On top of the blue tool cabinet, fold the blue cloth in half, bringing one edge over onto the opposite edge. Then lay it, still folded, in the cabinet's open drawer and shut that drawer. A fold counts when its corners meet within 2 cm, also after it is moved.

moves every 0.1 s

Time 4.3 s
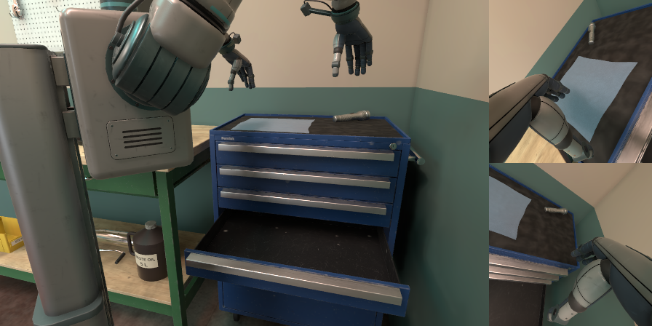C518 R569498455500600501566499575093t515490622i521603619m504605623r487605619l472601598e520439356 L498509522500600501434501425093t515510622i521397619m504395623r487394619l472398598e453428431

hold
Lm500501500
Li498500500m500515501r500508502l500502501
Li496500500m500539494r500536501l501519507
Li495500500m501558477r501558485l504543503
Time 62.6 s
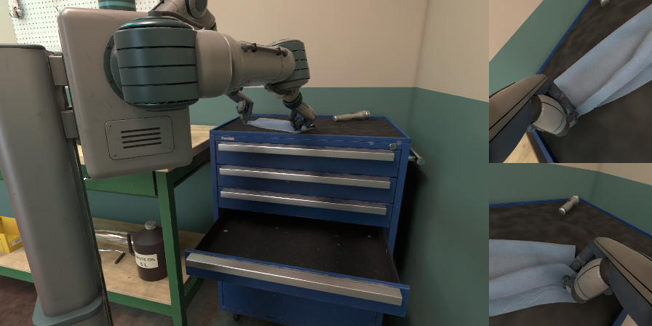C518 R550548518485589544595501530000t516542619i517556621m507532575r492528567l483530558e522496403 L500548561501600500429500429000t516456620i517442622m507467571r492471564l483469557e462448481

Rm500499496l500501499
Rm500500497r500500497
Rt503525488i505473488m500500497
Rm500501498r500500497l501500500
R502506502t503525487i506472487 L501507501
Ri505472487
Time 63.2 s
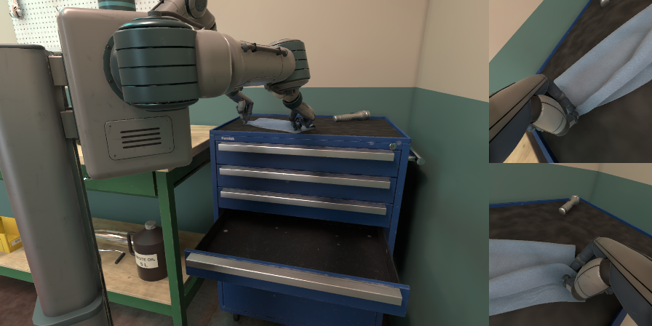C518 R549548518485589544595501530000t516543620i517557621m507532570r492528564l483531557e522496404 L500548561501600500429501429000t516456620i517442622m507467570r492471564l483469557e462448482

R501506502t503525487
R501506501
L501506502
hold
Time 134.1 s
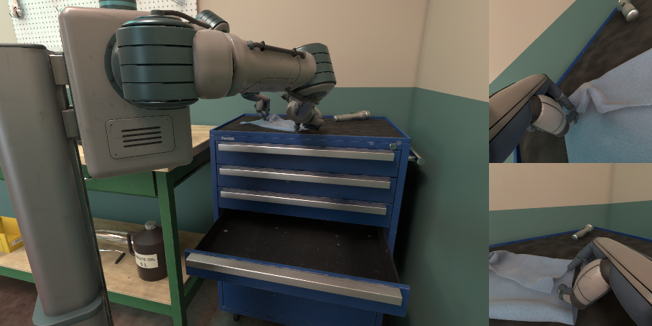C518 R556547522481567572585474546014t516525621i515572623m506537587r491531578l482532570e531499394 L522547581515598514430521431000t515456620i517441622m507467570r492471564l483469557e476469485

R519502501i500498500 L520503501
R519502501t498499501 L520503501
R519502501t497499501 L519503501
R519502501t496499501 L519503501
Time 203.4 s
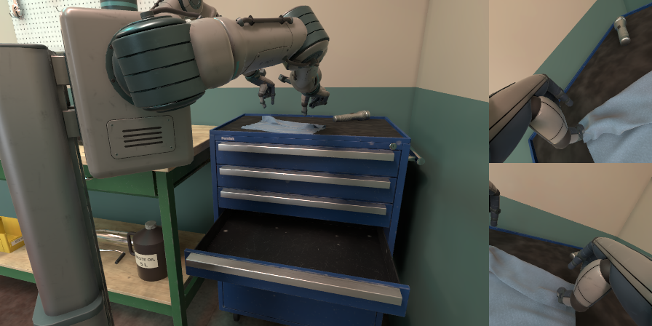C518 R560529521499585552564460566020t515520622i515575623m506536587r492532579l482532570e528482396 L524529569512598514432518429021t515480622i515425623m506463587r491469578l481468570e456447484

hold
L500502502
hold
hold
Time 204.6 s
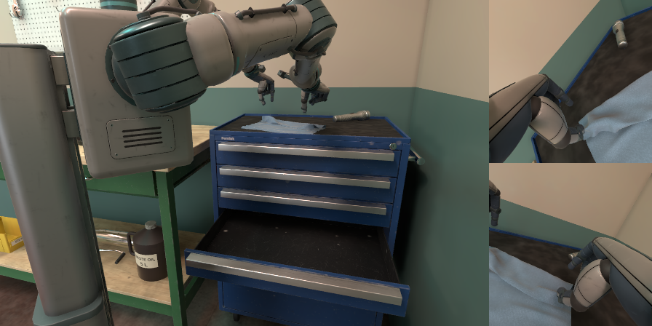C518 R559527519499585552564461566020t515520622i515575623m506536587r492532579l482532570e529479394 L524527568512598514432518429021t515480622i515425623m506463587r491469578l482468570e456445482

R501501494495500501500 L488505486497498502500t500495499i500508499m500501498r500501498l501500499
R501501489492501501500 L480506477496496503500t500498500i500502500m500501500r500500499l500500501
R500500486490501501500 L474508470495495505500i500499500
R499500485489501501500 L470509467494495505500m500500501
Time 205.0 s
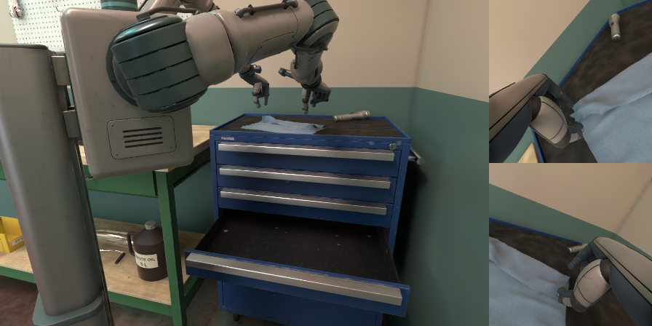C518 R560528514498590543565468569020t515520622i515575623m506536587r492532579l482532570e530477393 L516529558507599509435511424016t515478621i515429623m506464587r491469578l482468570e456440475

R499501485489501501500 L470510467494495505500
R499502487489501501500 L472510469494495505500
R500502489490501501500 L477508474495496505500
R500501492493501501500 L484506482496497504500
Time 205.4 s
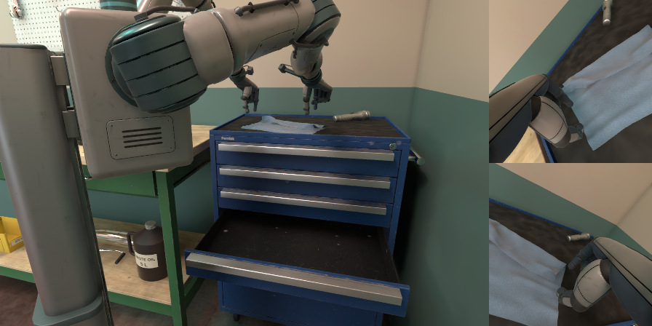C518 R560529508498596528567480572020t515520622i515575623m506536587r492532579l482532570e530475392 L505533544501600501440501420017t515478622i515427623m506464587r491468578l481468571e454434466

R500500495 L491504489
R500501498499500501500 L496502496
R500501500499500500500 L499501499
hold
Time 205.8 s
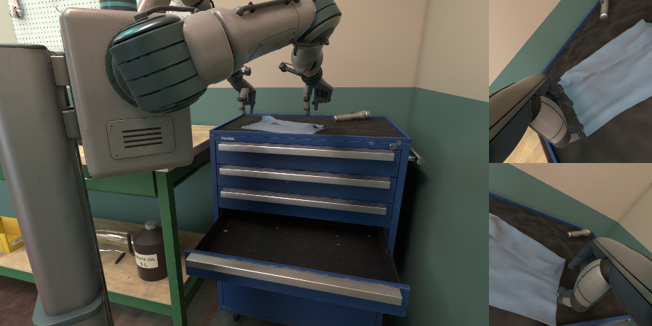C518 R560529507497597525567483572020t515520622i515575623m506536587r492532579l482532570e530475391 L503534541499600499442499419017t515478622i515427623m506464587r491468578l481468571e454433464

hold
hold
hold
L500501501
R501501501
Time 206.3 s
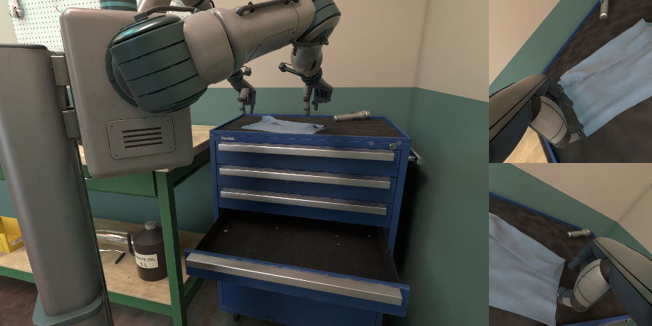C518 R560529507498597525567483572020t515520622i515575623m506536587r492532579l482532570e530475391 L503535541499600499441499419017t515478622i515427623m506464587r491468578l481468571e454433464

L500501501
hold
hold
hold
R498506499497499501500t500499500i500501500 L500504501t500497500i500504500m500500499l501499500
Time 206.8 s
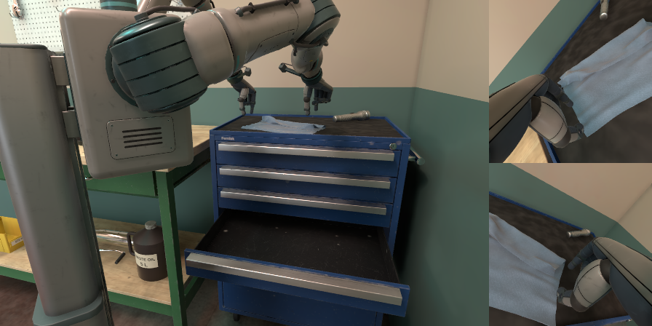C518 R560529507498597525567483572020t515520622i515575623m506536587r492532579l482532570e530475392 L503535541499600499441499419017t515478622i515427623m506464587r491468578l481468571e454433464

R497513499493497501500 L500508501t501490498i501511499m500501497r500501497l501500498
R496520500490495502500 L499513502t500495499i500506499m500500499r500500499l501500500
R495524499488494503500 L499516502t500501501i500498500m500500501r500500501
R495523499489495502500 L499516501499499500500r500500501
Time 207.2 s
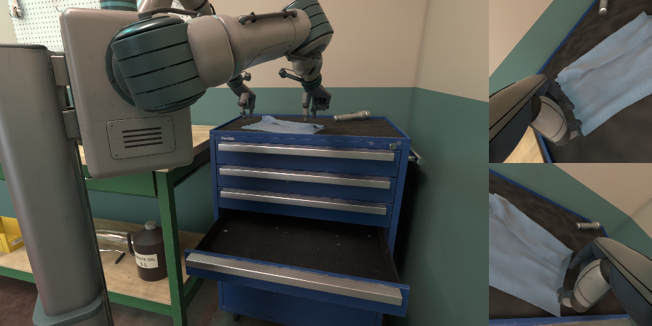C518 R558537506494599511562495578021t515519622i515575623m506536587r492532579l482532570e528481396 L502540542499600499442498419008t515472621i516434622m506464586r491469577l482468570e454435468

R496519499492496501500 L499514501
R497516499495498501500 L499513500
R499514499 L500513499
R500509500 L500509500
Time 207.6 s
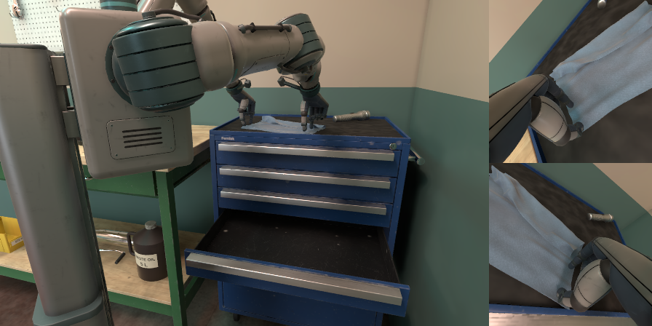C518 R557545505493600503560502580021t515519622i515575623m506536587r492532579l482532570e525486400 L502546542499600498442498418014t515476622i516429623m506464587r491469578l482468570e453437473

hold
hold
hold
R500501499 L500501499
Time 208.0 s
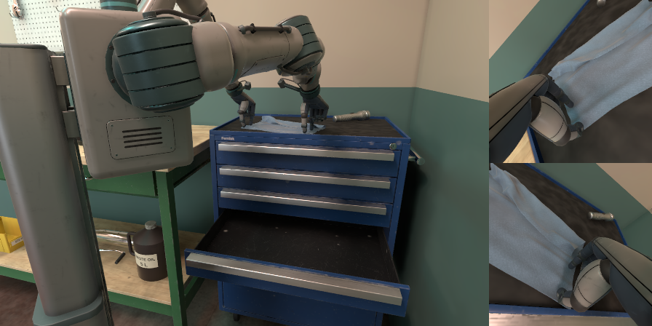C518 R557546505493600503560502580021t515519622i515575623m506536587r492532579l482532570e525487400 L502547542499600498442498418014t515476622i516429623m506464587r491469578l482468570e453437474

R500503500 L500503500
R500504500 L500504500
R500504500 L500504500
R500504500 L500504500
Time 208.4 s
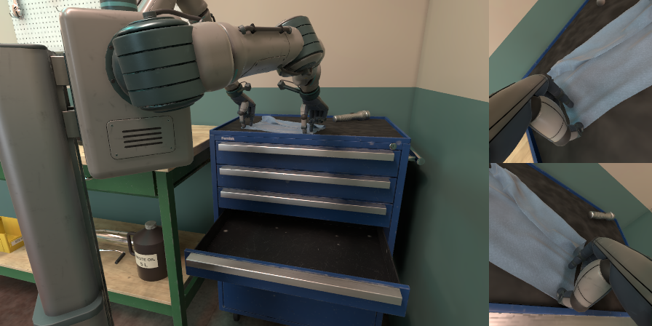C518 R557547505493600503560502580021t515519622i515575623m506536587r492532579l482532570e525487400 L502548542499600498442498418014t515476622i516429623m506464587r491469578l482468570e453438474

R501505500 L500505500i499499500
R500505501 L500505500
R500506501
R500507501i500501500
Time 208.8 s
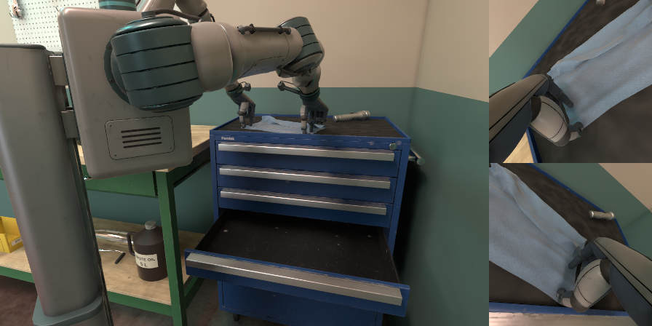C518 R557548505493600503560501580022t515519621i515575623m506536587r492532579l482532570e525488400 L502548542499600499442498419014t515475622i515429623m506464587r491469578l482468570e453438475

hold
Rt501500501 Lt500501500
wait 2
Rt500504500i500496500 Lt500496500i500506500
R500506501
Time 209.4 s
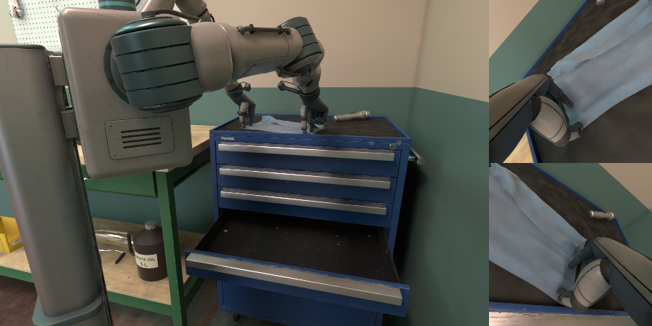C518 R557548505493600503560502580021t515520622i515575623m506536587r492532579l482532570e525488400 L502548542499600499442499419014t515475622i515429623m506464587r491469578l482468570e453438475

L500506501
R501506502t500504500i500495500 Lt500496500i501506499
Ri500495500 L501505501t500496500i501506499
Rt500499501i500494500 Li501504499
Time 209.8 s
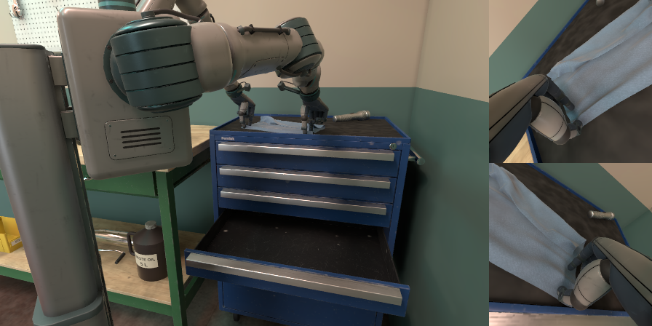C518 R557547505493600503560502580016t515523622i515571623m506536587r492532579l482532570e525488400 L502548542499600498442498419006t515472622i516437622m506464587r491469578l482468570e453438475

R500507501t500498500i500493499 Lt500496500i500499500
Ri501493499 Lt500496500
Li499497501
R501506502i500499500 Lt500502500
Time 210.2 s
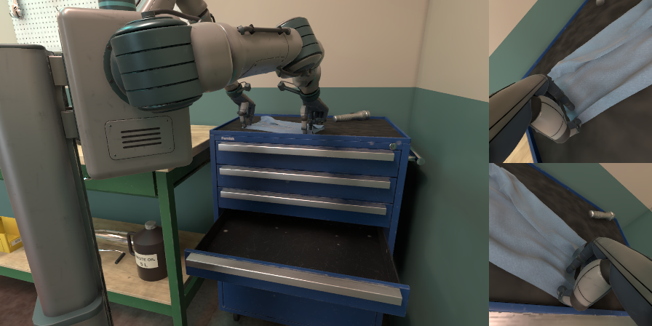C518 R557548505493600503560502580012t515523621i516564622m506536587r492532579l482532570e525488400 L502548542499600498442498418003t515469622i516436622m506464587r491469578l482468570e453438475

L500506501t501495499i500499500m500500499
L500505501499500501500t502483495i502513497m500501497r500501496l501500498
R500506501i500499500 Lt503472489i504524492m500502496l502501496
L501505501t503474488i504526491m500502496r500501496
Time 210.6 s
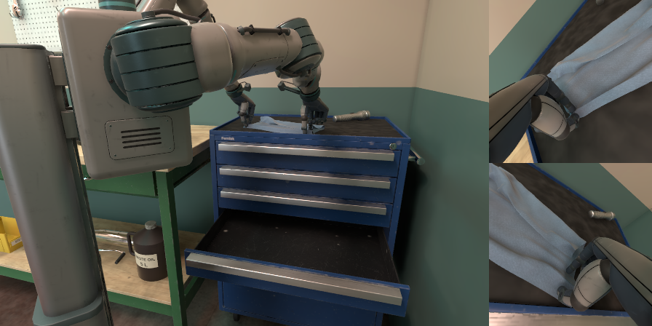C518 R557548505493600503560502580013t515522621i516563622m506536587r492532579l482532570e525488400 L502548542499600498442497418000t516458619i517444621m506465585r492469576l482469568e454438475

R500506501499500500500i500498500 L501504500t502481490m500502496r500501496l502501496
Ri501496499 L500505500i503519492m500502496r500501496l501501496
Ri501495499 Lt501477489i501523490m500502496r500501496l501501496
Lt501476488i501524489m500501496r500501496l501500496
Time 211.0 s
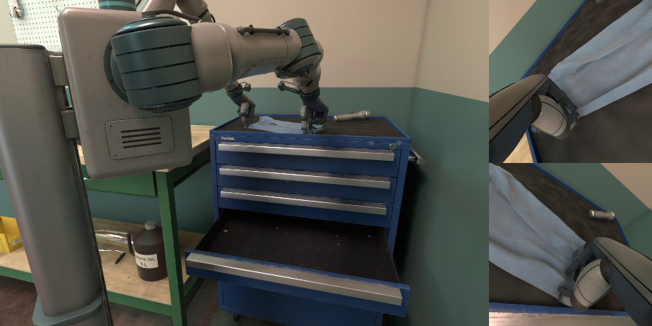C518 R557548505493600502560502580010t516522621i516559622m506536587r492532579l482532570e525488400 L502548542499600498442498418000t517457619i519444621m506466581r492470572l483470563e454438475

Ri499504501 Lm501501496r500501496l501500497
L500506501t503474488i504526488m501501496r500501496l501500497
R500506502i500499500 Lm501501496r500501496
R500506502499500501500 Lm500501496r500501496l500499498
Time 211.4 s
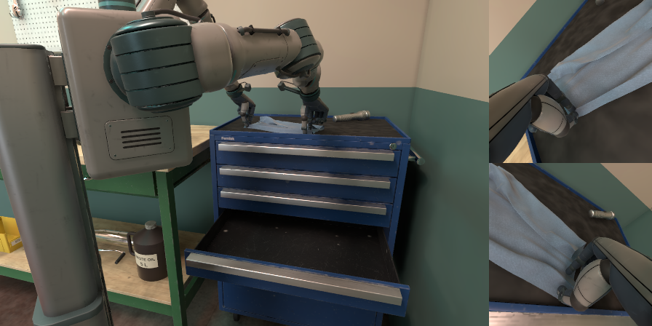C518 R557548505493600502560503580010t516523621i516560622m506536587r492532579l482532570e525488400 L502548542499600498442498418000t516456620i517443621m507466580r492472568l484470559e454438475

Ri500496499 L500505501m500501496r500500496
Ri500496499 L500506501500500500500l500499499
R500506501i501496499 Lm501501496
Ri500498500 Lm501501496r500499497
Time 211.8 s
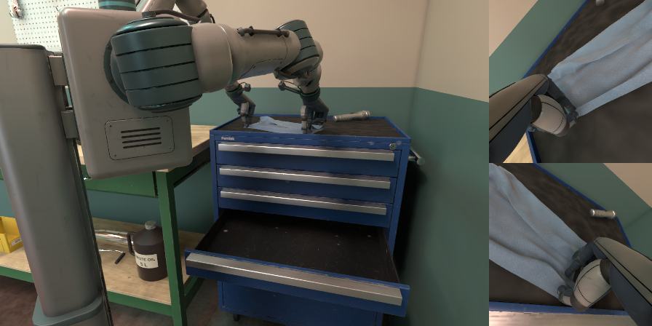C518 R557548505492600502560504580007t515523621i517556621m506536587r492532579l482532570e524489401 L502548542499600499442499419000t516455620i516443621m506466578r492472565l483469557e453438475

R501506502 L501505501m501501496
Ri500499500 Lm500501496
Ri501497499 L500506501m500501496
Ri501496499 Lm500501496l501500500
R500506502499500500500 Lm500501496
